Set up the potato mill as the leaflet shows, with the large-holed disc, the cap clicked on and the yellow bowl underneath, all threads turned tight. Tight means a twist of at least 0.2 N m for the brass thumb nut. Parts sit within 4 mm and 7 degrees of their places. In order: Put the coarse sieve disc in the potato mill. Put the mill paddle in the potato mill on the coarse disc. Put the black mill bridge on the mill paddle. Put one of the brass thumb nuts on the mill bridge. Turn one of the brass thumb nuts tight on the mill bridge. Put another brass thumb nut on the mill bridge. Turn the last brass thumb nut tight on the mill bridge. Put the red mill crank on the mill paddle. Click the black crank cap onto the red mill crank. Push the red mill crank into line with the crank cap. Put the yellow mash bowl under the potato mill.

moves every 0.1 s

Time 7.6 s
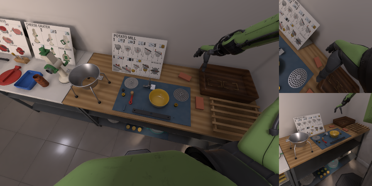C559 R588619381500600500489500599096t515488623i521606624m504606625r487607622e594517308

hold
hold
R502499500
R505498500502501500500
R509497499503502500500
R512496498504502501500
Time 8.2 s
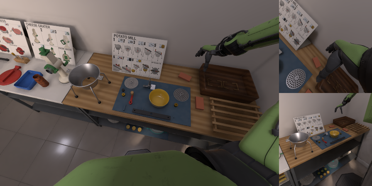C559 R590618381500600502491498600096t515488623i521606624m504606625r487607622e596517306

R516496497504503501500
R519496497505503501500
R522495496506504500500
R524495495507505500500
R525496493508506501500
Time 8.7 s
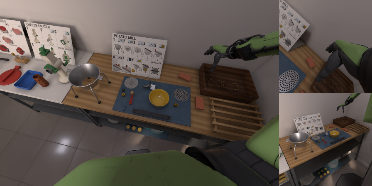C559 R601615380499599514498486599096t515488623i521606624m504606625r487607622e605520298

R526498491508506501500
R527499490508507501500
R527501489509508501500
R526503487509508501500
R525506486509509501500
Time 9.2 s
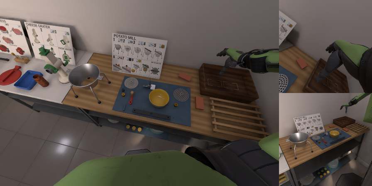C559 R614615375500596527510473596096t515488623i521606624m504606625r487607622e618530282

R523508485508509501500
R521510486508510501500
R520511486508511500500
R518512487508512499500
R516513488507512498500
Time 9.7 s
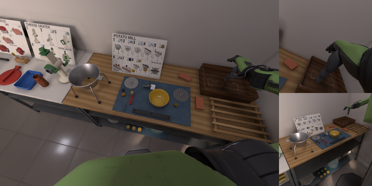C559 R625620369505591541528459587096t515488623i521606624m504606625r487607622e626550265

R515514490505513498500
R513516491504514497500
R509518493502515497500
R504520494500514498500
R498521496497513499500
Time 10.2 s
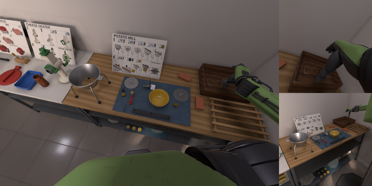C559 R632631364521589542548454575096t515488623i521606624m504606625r487607622e623577255

R491522497495512499500
R483523499493511501500
R476522501492508503500
R470521503492506504500
R466519505491504505500
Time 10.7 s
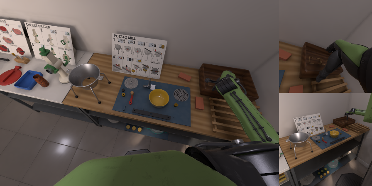C559 R622641363523593528560464571096t515488623i521606624m504606625r487607622e608602258

R462517506490502505500
R459514506490500505500
R457511507491499506500
R457507507492498506500
R459505507493497506500
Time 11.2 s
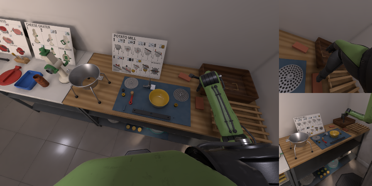C559 R599648366512599510562484576096t515488623i521606624m504606625r487607622e591616268

R462503507493496505500
R465501506494496504500
R470499505495496504500
R475499504496496503500
R480499504497497502500
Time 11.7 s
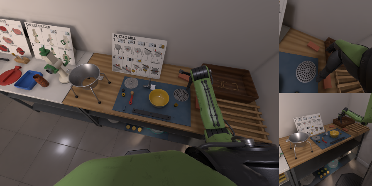C559 R583649368505600501557496582096t515488623i521606624m504606625r487607622e579621276

R486499502498498502500
R492499501
hold
hold
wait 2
Ri501500500r500487501
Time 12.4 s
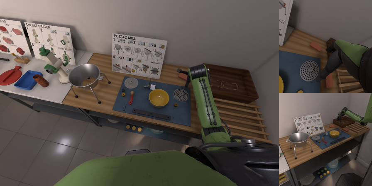C559 R580648369503600500556498583096t515488623i521606624m504606625r487607622e576621277

Ri502500500m501500500r500460494
Ri502500500m502500500r502439468
Rm502500500r503449451
Rr503476453
hold
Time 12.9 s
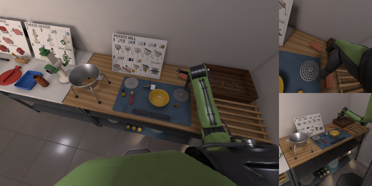C559 R580648369503600500556498582096t515488623i523606624m506606625r490540576e576621277

hold
R500507500500499500500t500501501i501497501m500498500
R500515500t500510501i501487501m500490500r500500499
R500523500500498501500t500513501i500485501m500488500
R500527500500498501500t500514501i500488500m500488500
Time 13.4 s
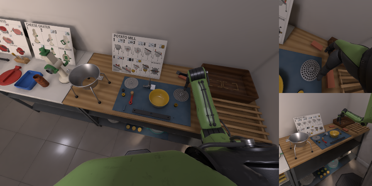C559 R581654369503600500555498583086t515495624i524593626m506598625r490540566e576622276

R500532500500498501500i500490500m500488500
R500533500500498501500i500489500m500488500
R500530500500498501500t500503498i500489500m500488500
R500526500500498501500t500509500i500490500m500488500
R500521500t500512500i500495500m500495500
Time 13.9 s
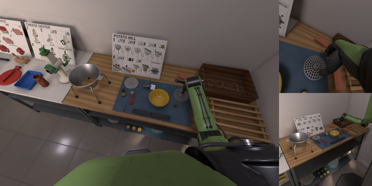C559 R580669369501600500552500586056t515507624i524577626m506579625r490540566e573624273

R500515500500499500500t500511500i500497500m500495500
R500507500t500501500i500498500
R500502499500500500500t500506499i500494499m500493499r500500498
Rt500501500i500499500m500499500r499500500
R500500500t500510499i500497499m500496499r500500499
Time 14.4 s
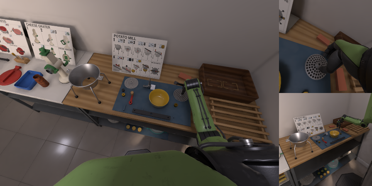C559 R580674369500600500551500586039t515518624i524571625m506572625r490540565e572625273

R500501500t500501500i500503500m500502500r500500501
R500505501500499500500
R499511501500498500500
R499516501501497500500
R500519500501497500500
